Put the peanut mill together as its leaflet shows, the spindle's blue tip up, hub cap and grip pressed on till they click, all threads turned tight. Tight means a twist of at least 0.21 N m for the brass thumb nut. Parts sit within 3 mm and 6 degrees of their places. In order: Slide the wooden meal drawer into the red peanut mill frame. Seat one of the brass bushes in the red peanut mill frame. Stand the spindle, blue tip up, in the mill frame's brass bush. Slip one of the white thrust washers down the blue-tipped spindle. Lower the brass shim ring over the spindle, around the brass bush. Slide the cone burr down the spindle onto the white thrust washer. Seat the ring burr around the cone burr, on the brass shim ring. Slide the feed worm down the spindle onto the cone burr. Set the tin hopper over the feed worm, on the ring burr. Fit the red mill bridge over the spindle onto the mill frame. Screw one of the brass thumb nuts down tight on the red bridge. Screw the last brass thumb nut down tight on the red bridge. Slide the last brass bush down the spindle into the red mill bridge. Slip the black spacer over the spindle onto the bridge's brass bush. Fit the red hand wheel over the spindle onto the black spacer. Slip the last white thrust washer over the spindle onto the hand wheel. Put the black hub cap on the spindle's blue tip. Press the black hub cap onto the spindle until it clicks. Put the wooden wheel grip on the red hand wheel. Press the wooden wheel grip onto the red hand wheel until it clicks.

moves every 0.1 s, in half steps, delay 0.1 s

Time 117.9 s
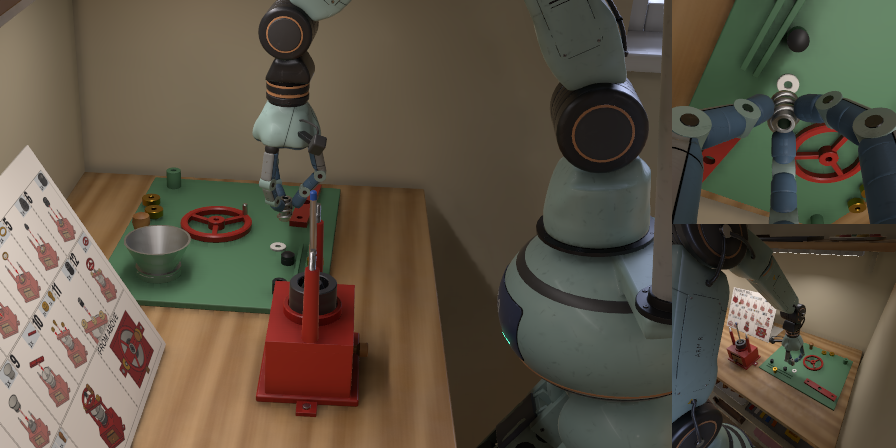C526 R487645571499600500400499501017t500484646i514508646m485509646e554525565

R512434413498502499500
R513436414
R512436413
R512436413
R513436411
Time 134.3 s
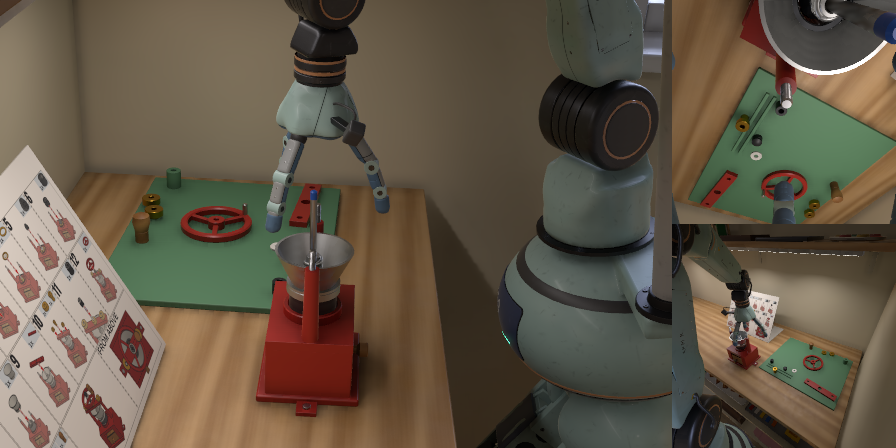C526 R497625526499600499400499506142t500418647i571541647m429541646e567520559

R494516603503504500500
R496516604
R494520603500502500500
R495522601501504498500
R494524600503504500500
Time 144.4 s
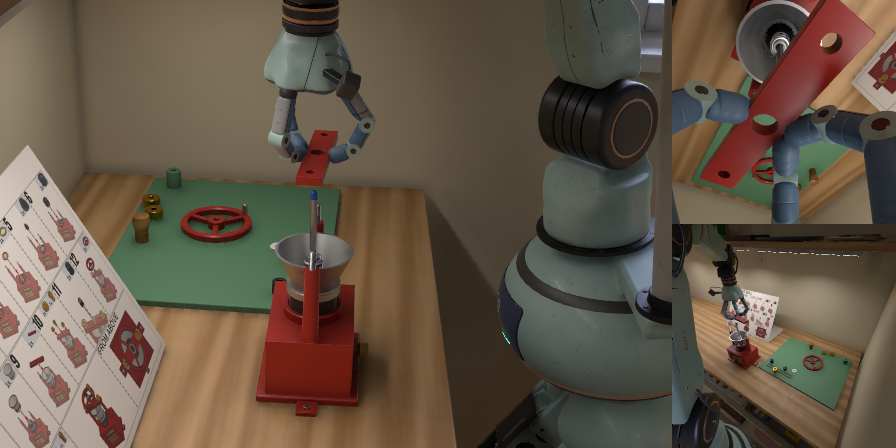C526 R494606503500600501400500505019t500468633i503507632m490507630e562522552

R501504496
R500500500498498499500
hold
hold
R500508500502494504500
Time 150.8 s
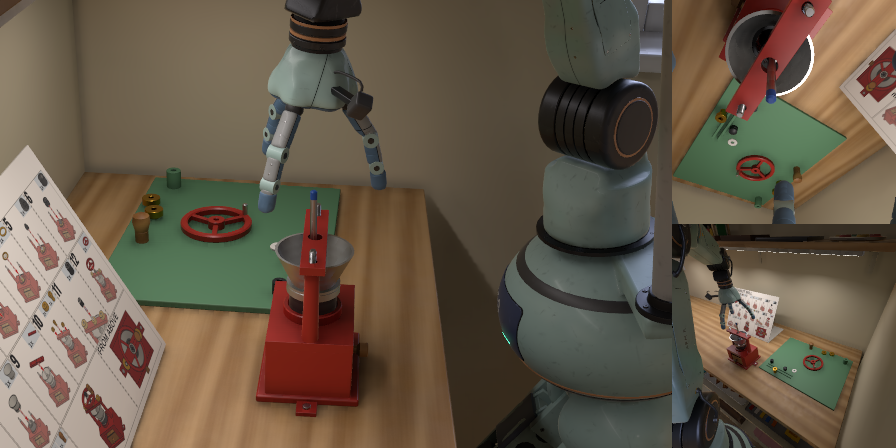C526 R494608502494600504400494497142t500418646i571541647m430541647e563522552

R471498548500488500500
R458510568500484497500t500511500i491495500m510494500
R451522578500482497500t500507500i491495500m509495500
R449530584501480498500t500505500i490495500m510494500
R450534582501480498500t500505500i491495500m510494500
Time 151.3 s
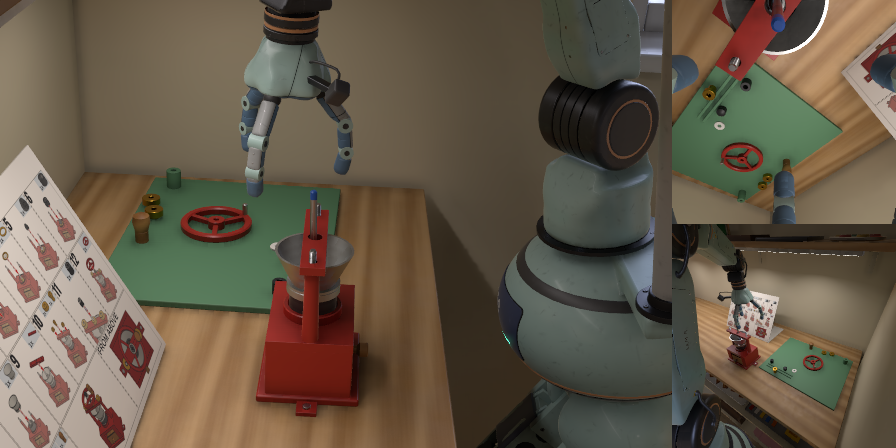C526 R484611518495600502401496483114t500434647i557533647m444532647e560523555

R450536582501480498500t500506500i491495500m509494500
R450536582500480500500t500507500i491494500m510494500
R450538582500480500500t500508500i491494500m510494500
R451538581501480498500t500508500i490494500m510494500
R450540582501480498500t500509500i490494500m510494500
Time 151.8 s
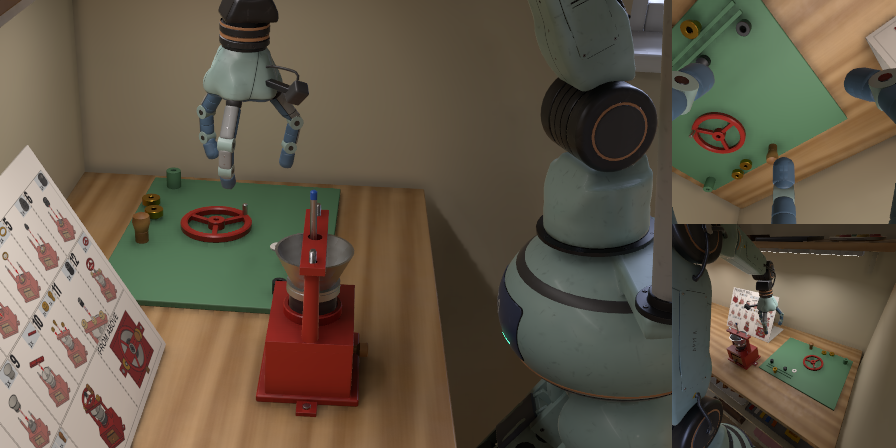C526 R472620538497600501406497467088t500443647i544525647m458524647e553525557

R450540579500482500500t500508500i489494500m511494500
R450542582500480500500t500510500i489494500m510494500
R451540581501480498500t500512500i495497500m505497500
R451540578503480500500t500512500i495497500m504498500
R451542581502480501500t500512500i496498500
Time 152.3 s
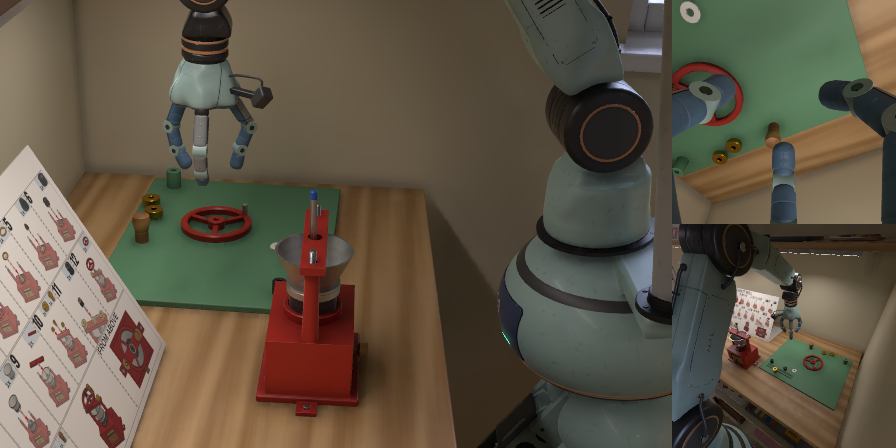C526 R458631561499600501414499449056t500458647i530517647m472516647e539533562

R451542581500480500500t500509497i486492495m513493495
R451542581500480500500t500504500i498499500m501500500
R451542578500482500500
R451542578500482500500t500500501i505503502
R454540577500480500500
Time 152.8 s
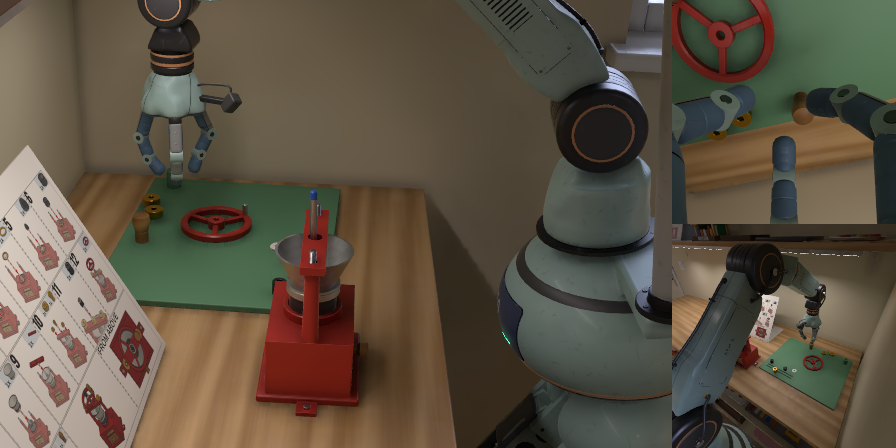C526 R444644585500600500426500433042t500469647i524514647m476514647e522549573

R457538572500482500500
R466530556500486500500
R478520536500492500500
R489510516502496501500
hold
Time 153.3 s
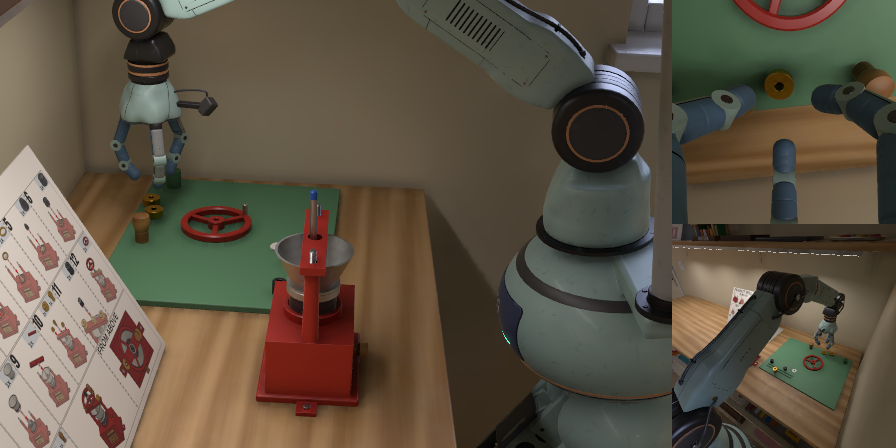C526 R434652600501600500435500424043t500470646i526515647m475515647e514561580

hold
hold
R500522500
R500544500
R500556500
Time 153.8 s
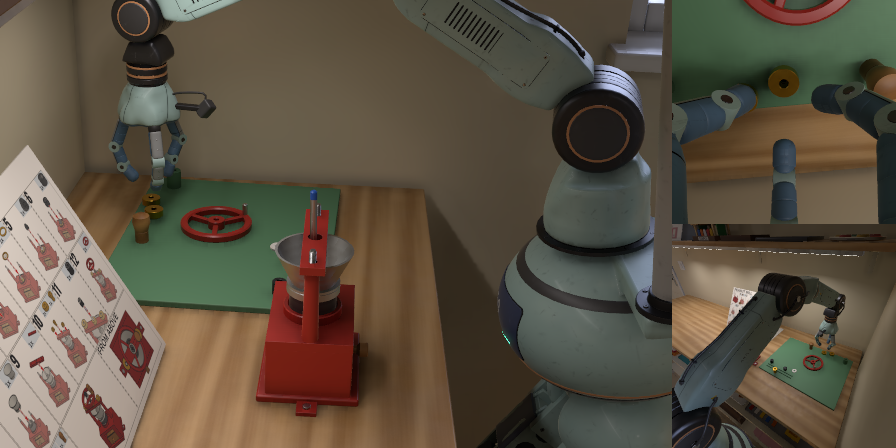C526 R434654600500600500436500424043t500470646i526515647m474515647e514562580

R500556500
R500546500
R500530500
R500514500
hold
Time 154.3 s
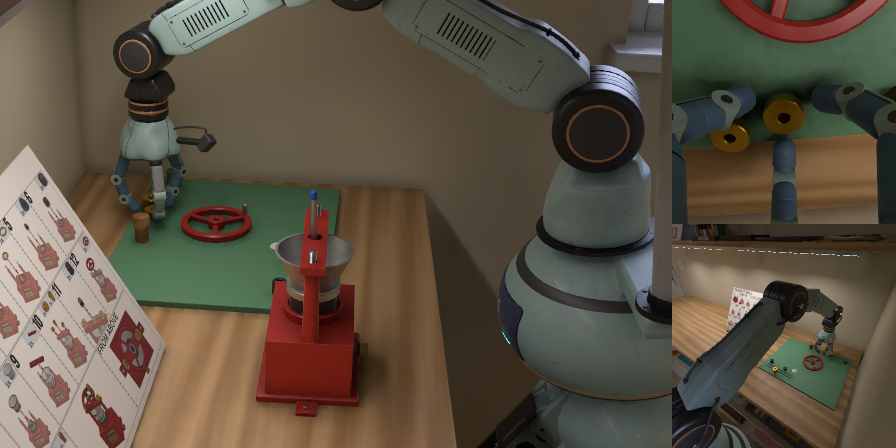C526 R434667600500600500435500424043t500470646i526515647m474515647e511567581

R500500500
hold
Rt500505500i495497500m505497500
hold
Rt500505500i495497500m505497500
Rt500505500i495497500m505497500
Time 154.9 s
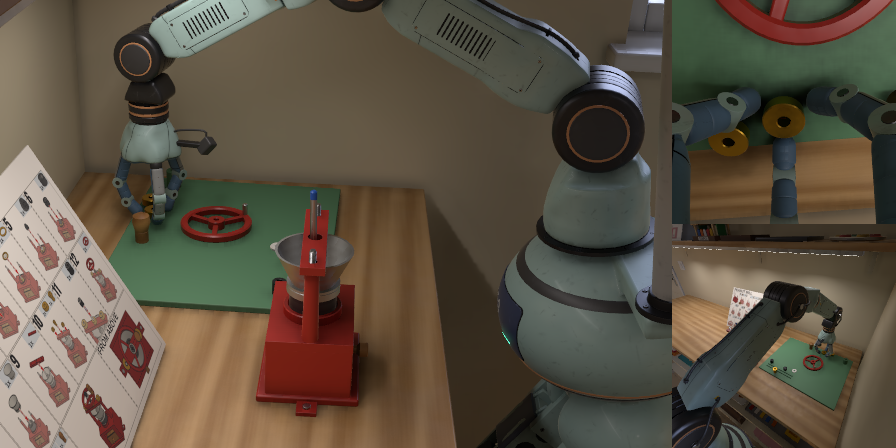C526 R434667600500600500435500424033t500475646i521512647m479512647e510567581

Rt500504500i495497500m505497500
Rt500505500i495497499m505497499
Rt500505500i499499499m501499499
Rt500503498i494497497m506497497
Rt500507497i489494495m511493495
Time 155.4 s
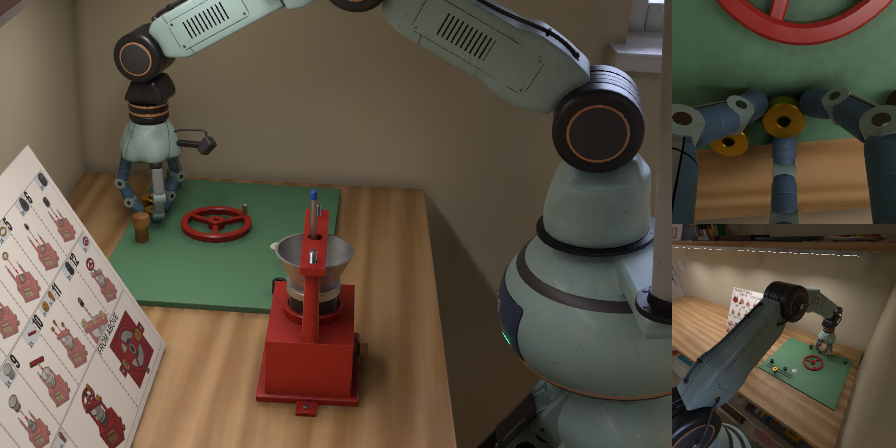C526 R434667600500600500435500424026t500479647i519511647m482511647e510567581

Rt500510495i484491492m515491492
R502496497500498500500i485492493
R513478485500486500500m513492493
R526458467500472500500i486493493
R542450446500458500500
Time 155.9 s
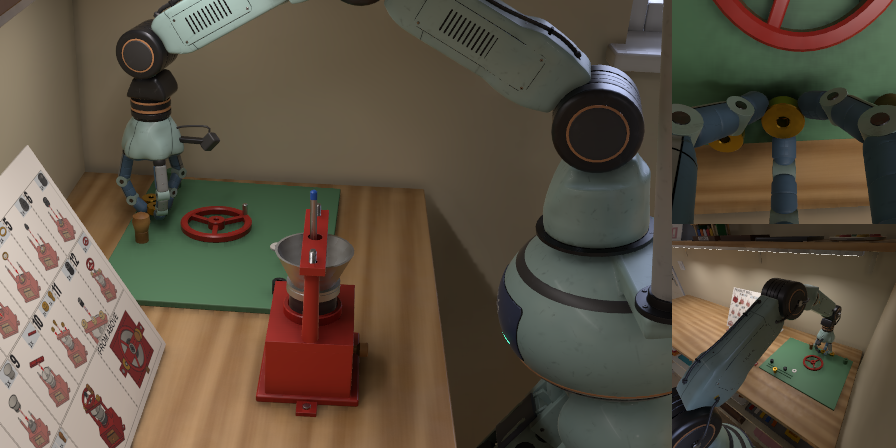C526 R436664598500600500441500419024t500479646i517509646m483510646e512565580

R552448432498448499500
R557446425498444499500
R561448423498442499500
R560452425501444498500
R560452425501444498500
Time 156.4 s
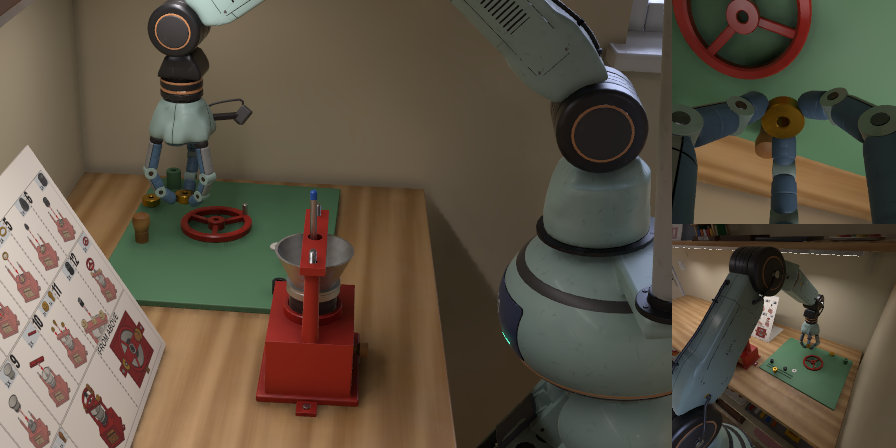C526 R451650579499600500487500401024t500479646i517509646m483510646e524546571

R559452422498442499500
R558452423498444499500
R558452423500444497500
R558452423500442497500
R559454422498442499500
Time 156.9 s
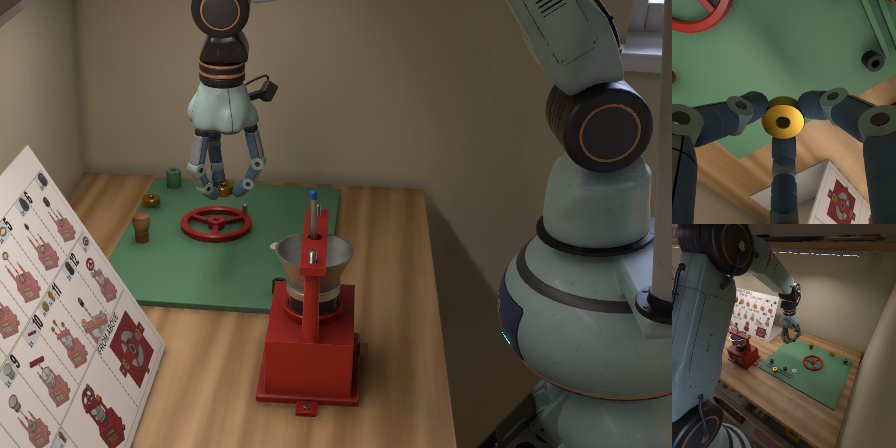C526 R469636556499600501546501411024t500479646i517509646m483510646e544530561

R561454423498444499500
R561454423500444497500
R558454423500444497500
R558454423498444499500
R558454423498444499500
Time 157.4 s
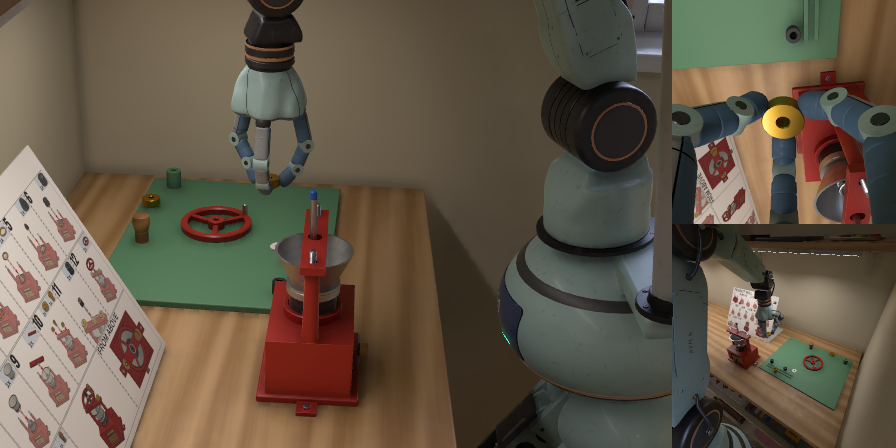C526 R485623534499600501585501447024t500479646i517509646m483510646e560522558

R558456423498446499500
R552460429498450499500
R540468445500460497500
R528478463500472497500
R513488482498486499500
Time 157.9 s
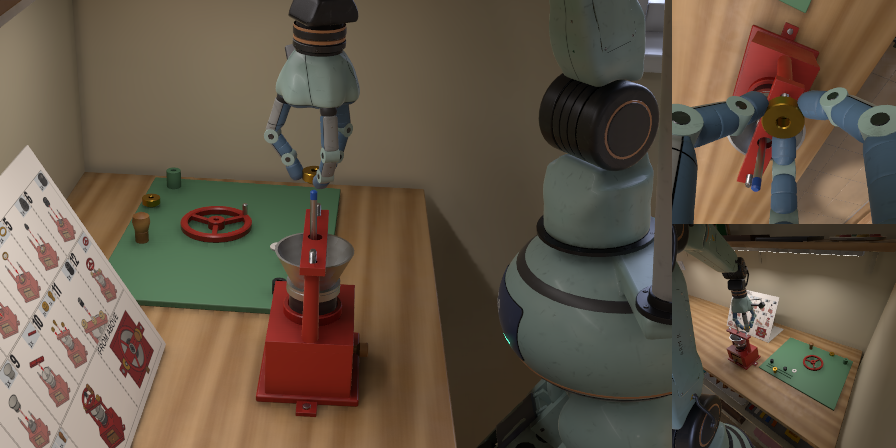C526 R498614518500600501599500486024t500479646i517509646m483510646e568520558

hold
R498500499
hold
hold
hold
R500518500499500502500
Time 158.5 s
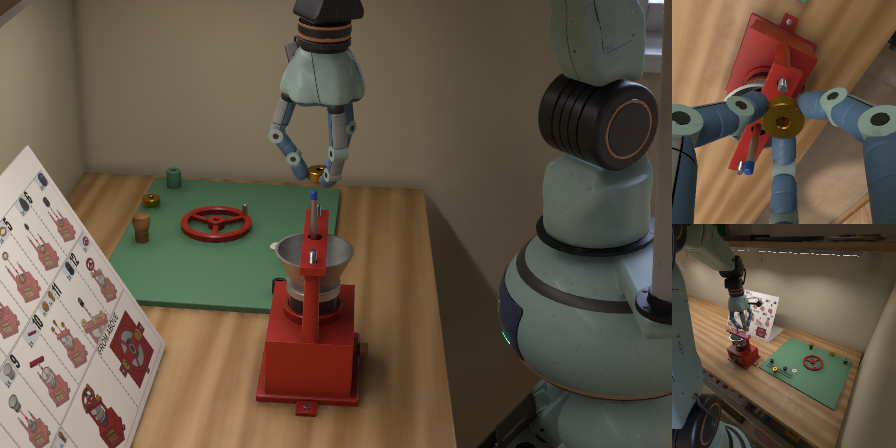C526 R498613517500600500599500487024t500479646i517509646m483510646e569520558

R499536502500500503500
R499536502500500503500
R500526500500500503500
R500518500
R500514500t500511495i486494493m512492494
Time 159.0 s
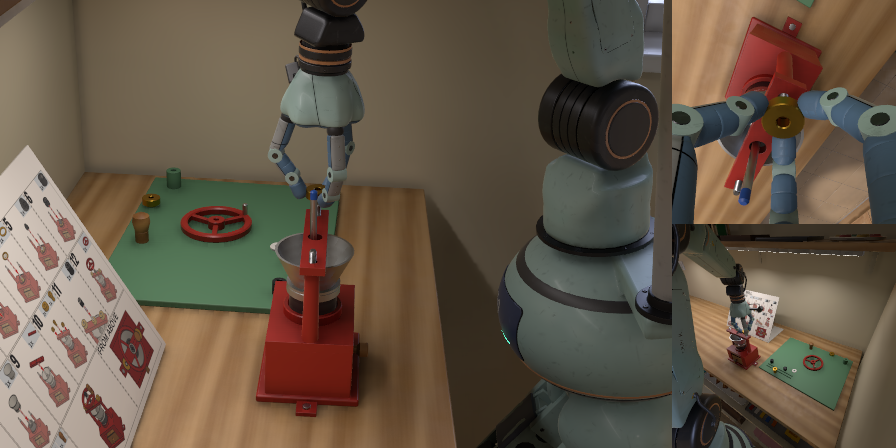C526 R498620517498600500599502487024t500479646i517509646m483510646e567520557

hold
R500502500
hold
hold
R500504500
